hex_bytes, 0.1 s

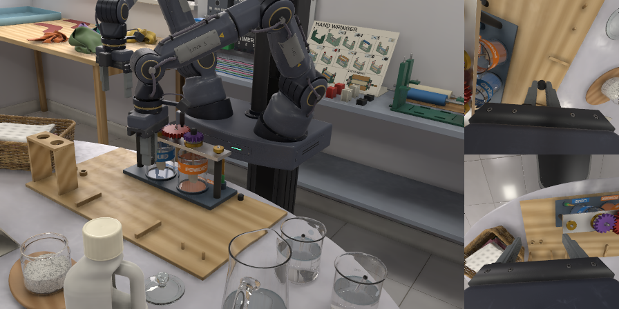R -316 413 1356, 0 100 0, 81 0 -59, 85. L -175 484 1049, 0 100 -1, -35 -1 -94, 16. Base. Camera 1385, 2 41 91, 100 -5 0

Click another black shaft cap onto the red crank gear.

8008008008008008003A97FC6EA76E7EC8006D4FFF800800800
